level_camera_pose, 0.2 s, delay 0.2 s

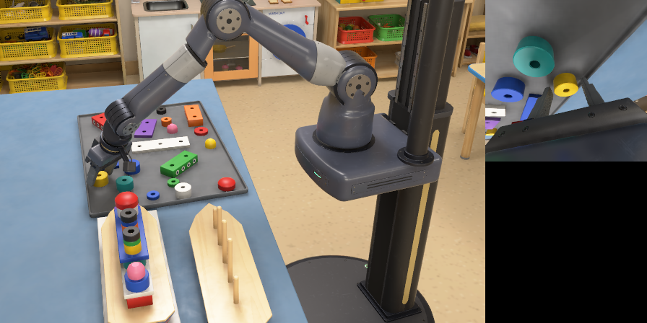R -371 835 1334, -40 88 25, -55 -1 -84, 56. Base. Camera 865, 0 51 86, 100 0 0
R407709584460588525445499416056 B500500500

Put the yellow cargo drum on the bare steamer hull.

R407709584460588525445499416034
